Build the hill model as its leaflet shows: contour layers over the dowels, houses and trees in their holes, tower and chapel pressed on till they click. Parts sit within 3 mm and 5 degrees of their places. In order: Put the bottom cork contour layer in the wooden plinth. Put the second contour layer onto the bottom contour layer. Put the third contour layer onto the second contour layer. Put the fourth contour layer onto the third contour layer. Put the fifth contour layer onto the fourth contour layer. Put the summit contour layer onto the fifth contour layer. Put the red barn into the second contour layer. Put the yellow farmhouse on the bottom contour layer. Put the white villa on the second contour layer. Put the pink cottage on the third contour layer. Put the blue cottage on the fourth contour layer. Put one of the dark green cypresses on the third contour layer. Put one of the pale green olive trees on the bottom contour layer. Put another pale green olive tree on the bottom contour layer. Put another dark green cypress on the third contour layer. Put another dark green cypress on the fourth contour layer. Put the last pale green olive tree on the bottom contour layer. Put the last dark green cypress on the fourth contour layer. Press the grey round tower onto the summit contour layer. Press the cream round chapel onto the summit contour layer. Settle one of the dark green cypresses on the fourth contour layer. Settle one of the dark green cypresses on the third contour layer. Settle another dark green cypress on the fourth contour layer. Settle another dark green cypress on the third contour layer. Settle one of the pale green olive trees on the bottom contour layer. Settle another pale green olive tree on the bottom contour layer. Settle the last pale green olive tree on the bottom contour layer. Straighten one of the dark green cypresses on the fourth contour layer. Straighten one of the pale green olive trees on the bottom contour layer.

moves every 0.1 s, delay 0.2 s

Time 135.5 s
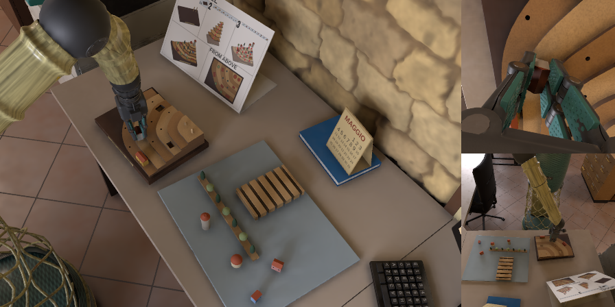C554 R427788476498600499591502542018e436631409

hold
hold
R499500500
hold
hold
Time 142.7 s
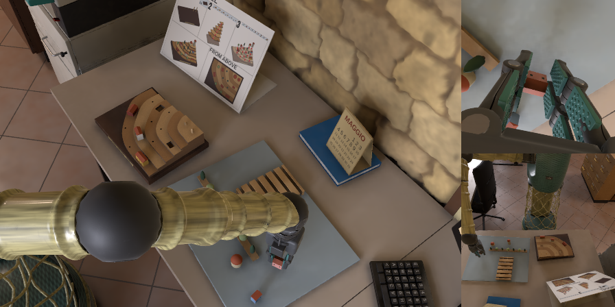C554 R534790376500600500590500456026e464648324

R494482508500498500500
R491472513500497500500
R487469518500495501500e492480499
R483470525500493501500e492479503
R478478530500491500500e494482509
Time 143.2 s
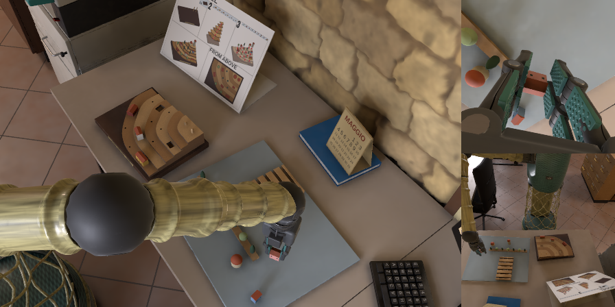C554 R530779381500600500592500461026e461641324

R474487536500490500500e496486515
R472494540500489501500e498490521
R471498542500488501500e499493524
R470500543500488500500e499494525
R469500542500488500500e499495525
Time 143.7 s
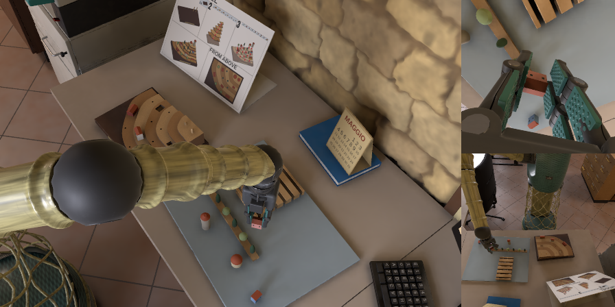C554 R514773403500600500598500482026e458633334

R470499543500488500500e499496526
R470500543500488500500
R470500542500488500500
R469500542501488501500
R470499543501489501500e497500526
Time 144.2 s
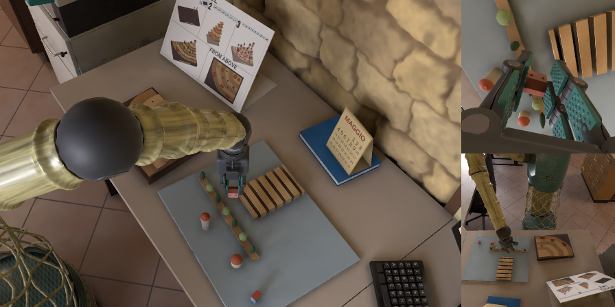C554 R497773426500600499600500506026e457630350

R470499542500489500500e497501527
R470500542500488500500e496501529
R470500542501488500500e495501530
R469500542501488500500e495502530
R470499542500488500500e495503530
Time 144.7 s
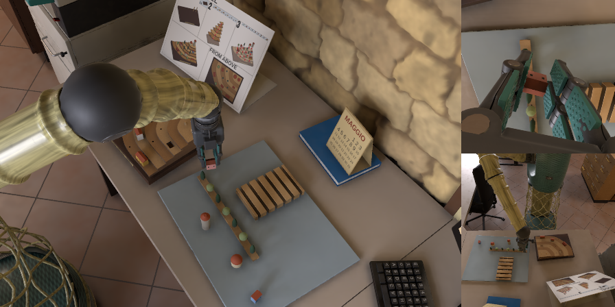C554 R481773447500600500597500526026e454630366

R470499543500488501500
R470500542500488501500
R470500542501488500500
R470499542501488500500
R470500542500488500500e492509529
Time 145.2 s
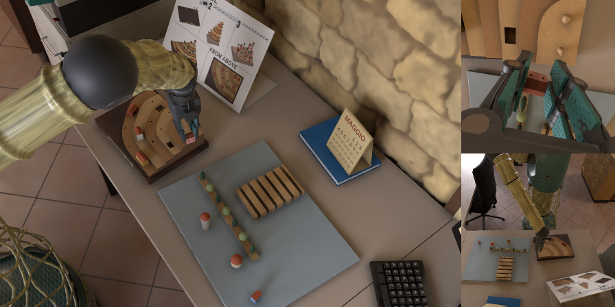C554 R464773470499600500588501547026e450632384

R472502540500489500500
R474503537501490500500
R476505534501490500500
R478508531500491500500
R479510528500492500500e494515523
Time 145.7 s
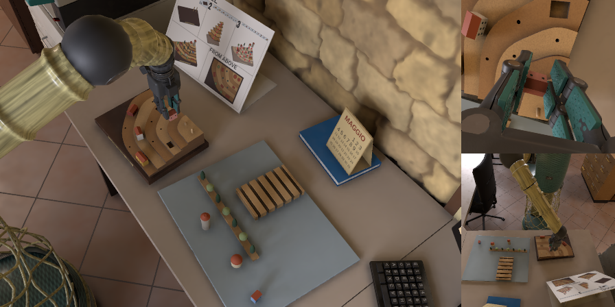C554 R449774491499600500576501565026e445637401

R481511526501493500500
R482510525501493500500
R484508523500493500500
R487507517500495500500
R491505512501497500500
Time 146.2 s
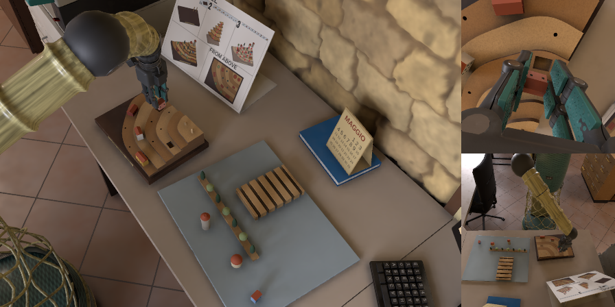C554 R438780505499600499566501575026e440645413

R495502506
hold
hold
hold
R501501499
R502502498
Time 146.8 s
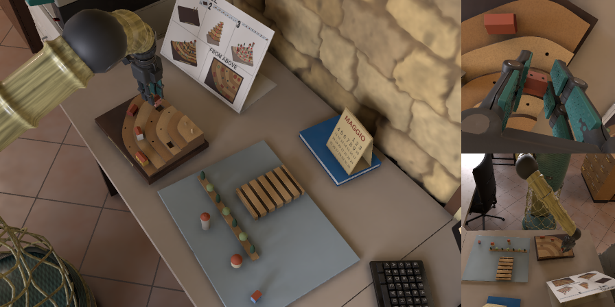C554 R436781509499600500564501577026e439647416

R503503498
R503504498
R503504498499500500500
R503504497
R502504498
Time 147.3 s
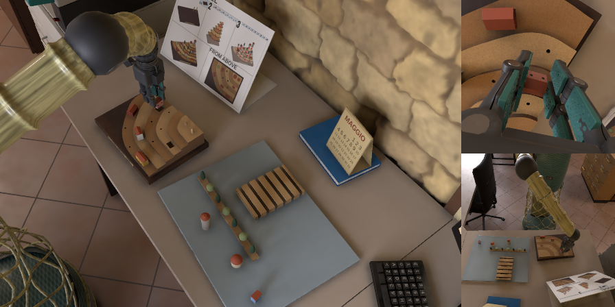C554 R437783507499600499564501577026e440648415

R502505498
R501505499
R500505500
R500504500
R500504500500500500510e502505499
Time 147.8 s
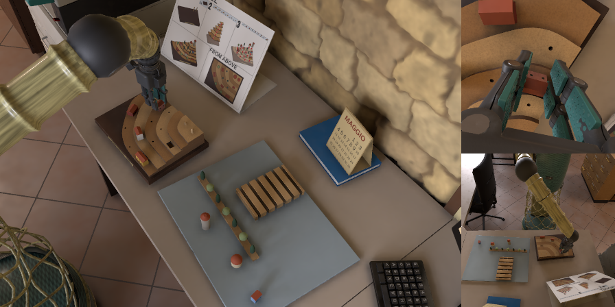C554 R438786507499600499564501577026e440650416

R500502500500500500509
R500501500
hold
hold
hold
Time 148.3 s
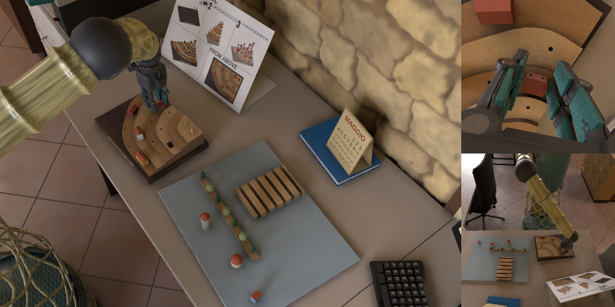C554 R438787507499600499564501577036e441651416

R500496500
R500491499
R501486497
R503484493500502500495
R508485484500505500500
R513489473500508500500
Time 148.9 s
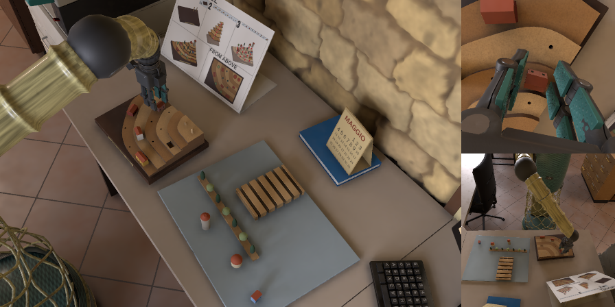C554 R439783506499600499564501577036e441647413

R518493463500511500500e511484472
R521497456500513500500e513485468
R523499453500514500500
R523500452500514500500
R523500452499514500500
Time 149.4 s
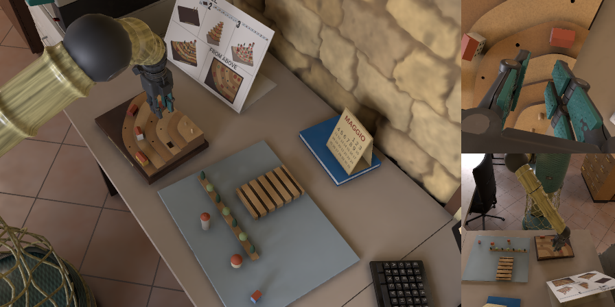C554 R449779485499600500580500560031e446637398

R524500451499515500500e509489467
R524499452499515500500
R523500452500514500500
R523499452500514500500
R523500452499514500500e506492466
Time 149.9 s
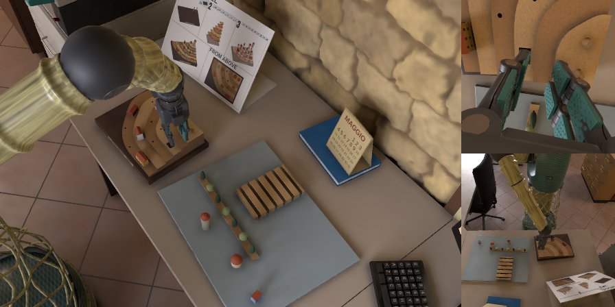C554 R462779461499600500592501539031e450630380

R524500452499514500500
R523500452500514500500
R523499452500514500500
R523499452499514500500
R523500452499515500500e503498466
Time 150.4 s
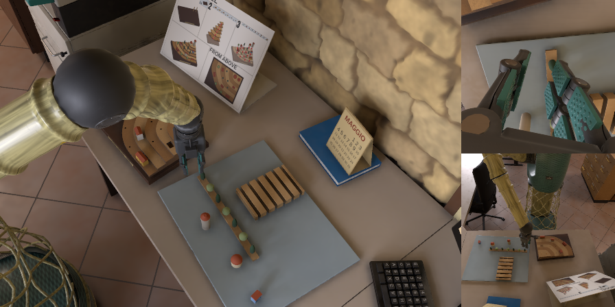C554 R475779434499600501599501512031e453625361

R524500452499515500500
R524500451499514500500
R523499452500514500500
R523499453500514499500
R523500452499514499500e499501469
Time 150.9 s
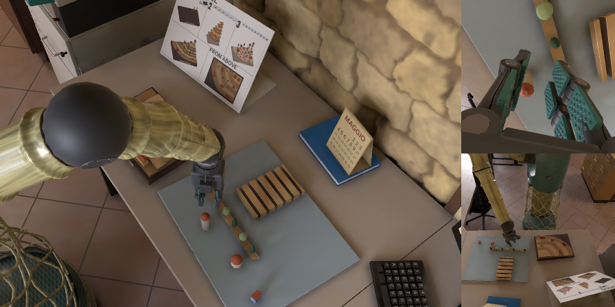C554 R489779407499600500599501484031e454624342

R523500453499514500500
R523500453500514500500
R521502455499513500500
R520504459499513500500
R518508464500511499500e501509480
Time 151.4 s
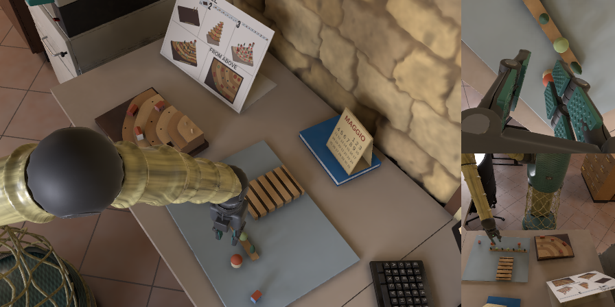C554 R502779381499600501591501458031e454626324

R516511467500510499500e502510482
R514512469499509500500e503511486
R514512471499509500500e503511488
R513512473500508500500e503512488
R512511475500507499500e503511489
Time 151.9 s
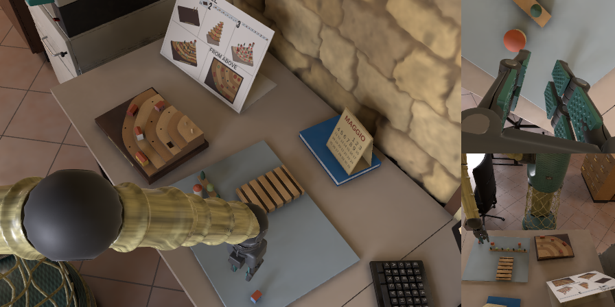C554 R513785360499600500579501439031e455632314

R509508480499506499500e502508492
R506505487499504499500e501505496
R503502495500502500500e501503499
Re500501500
hold
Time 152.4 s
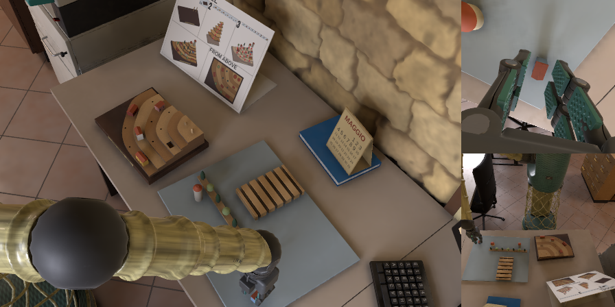C554 R518789351500600500573501432031e456636310

R499500500
R499500500500500500496
R499502501
R500504501500501500500
R500508501
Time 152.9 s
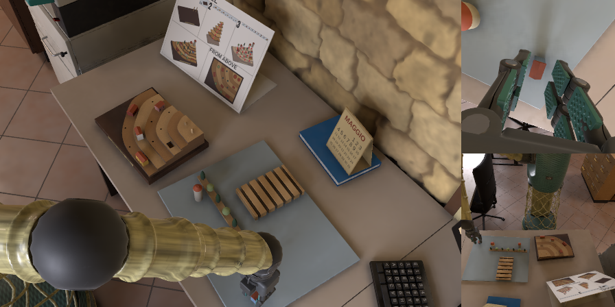C554 R518789351499600500573501432027e456637310

R499510501500501499500
R499509501
R499507500
R500504500
hold
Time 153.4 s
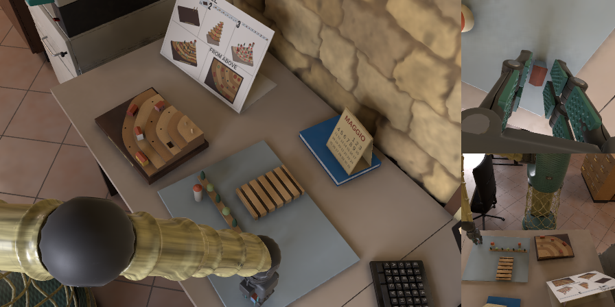C554 R517795351500600500572500431027e458639312

hold
R499499501500500500473
hold
hold
hold
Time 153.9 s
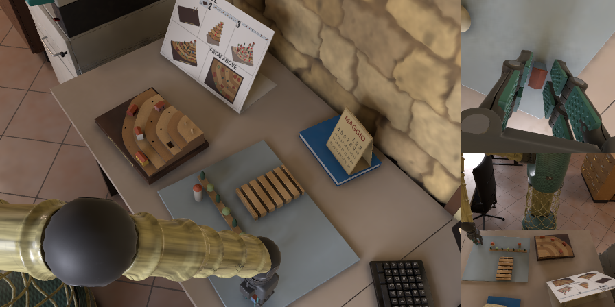C554 R518795351500600500572500431017e458640312

R500498500
R500495500
R499492500
R499489501
R500488501
R500491500
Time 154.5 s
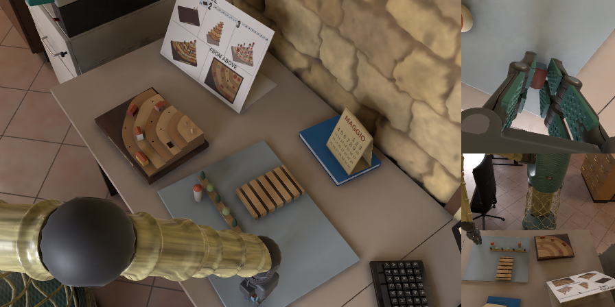C554 R518792351500600501572500431016e457638312

hold
R499500500
hold
R499499502
R496495507499497500500
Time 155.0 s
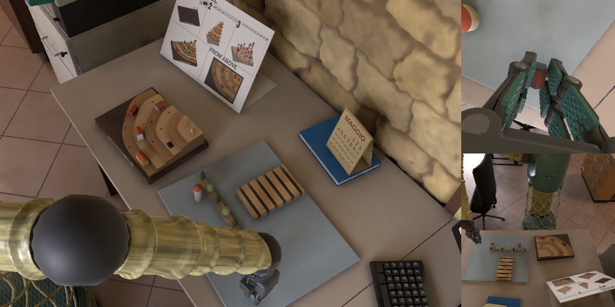C554 R518790351500600500572500431016e456636311

R491489515499495500500e497491504
R486483525500492500500e495486506
R482479533500489500500e494482511
R479477539500487500500e494481516
R477478541500486501500
